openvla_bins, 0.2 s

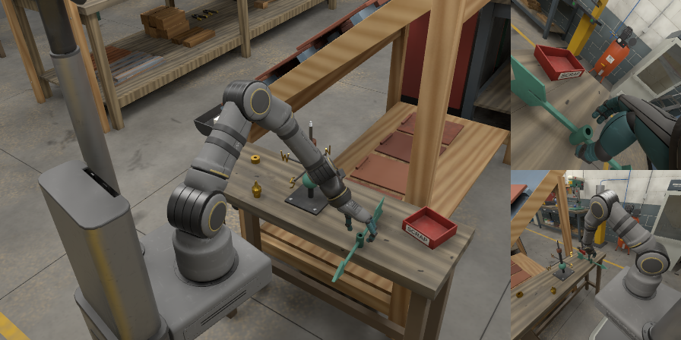R 286 170 1381, 13 76 64, 77 32 -54, 49, tips 13 8 104, 18 70 105, 4 70 105. Base. Camera 1758, -6 -81 -58

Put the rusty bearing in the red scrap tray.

119 99 115 128 128 128 159 128 128 128 128 128 128 128 128 128 128 128 128
